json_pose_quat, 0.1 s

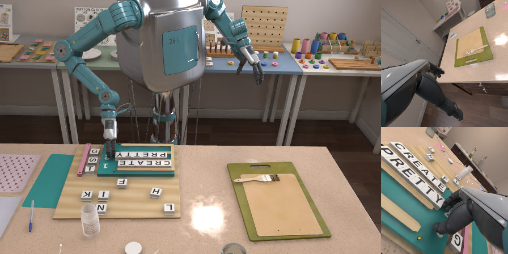R 169 -412 42, 0 0 -100, 79 -62 0, 45, tips 15 17 125, 21 77 126, 4 77 125. L 368 180 290, 0 0 -100, -100 0 0, 96, tips 15 12 123, 21 -106 124, 4 -106 125. Base. Camera 1261 -1027 960, -60 59 -54, 67 74 5
{"right": {"position": [0.169, -0.412, 0.042], "rotation": [0.001, 0.899, 0.437, -0.001], "gripper": 0.045, "thumb": [0.015, 0.017, 0.125], "index": [0.021, 0.077, 0.126], "middle": [0.004, 0.077, 0.125]}, "left": {"position": [0.368, 0.180, 0.290], "rotation": [0.000, -0.707, 0.707, 0.000], "gripper": 0.096, "thumb": [0.015, 0.012, 0.123], "index": [0.021, -0.106, 0.124], "middle": [0.004, -0.106, 0.125]}, "base": [0.000, 0.000, 0.000]}

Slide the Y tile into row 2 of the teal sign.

{"right": {"position": [0.178, -0.399, 0.042], "gripper": 0.046, "index": [0.021, 0.077, 0.125], "middle": [0.004, 0.078, 0.125]}}
